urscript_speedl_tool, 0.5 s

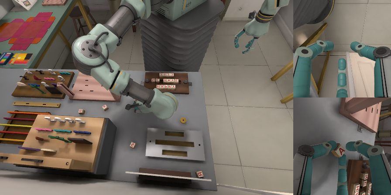R -91 595 322, -53 70 49, 33 -36 87, 23, tips 0 -21 146, 15 9 144, -18 11 146. L 469 531 579, 0 100 0, 90 0 43, 39, tips 0 27 147, 24 -13 147, -23 -14 147. Base. Camera 640, -6 87 49, 100 7 0

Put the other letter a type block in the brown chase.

speedl(in_tool([0.014, 0.008, -0.016, 0.00, 0.00, 0.00]), a=5) # right
rq_move(242) # right
set_thumb([0.000, 0.000, 0.000]) # right
set_index([0.000, 0.000, 0.000]) # right
set_middle([0.000, 0.000, 0.000]) # right
speedl(in_tool([0.000, 0.000, 0.000, 0.00, 0.00, 0.00]), a=5) # left
rq_move(187) # left
set_thumb([0.000, 0.000, 0.000]) # left
set_index([0.000, 0.000, 0.000]) # left
set_middle([0.000, 0.000, 0.000]) # left
set_base([0.000, 0.000, 0.000])
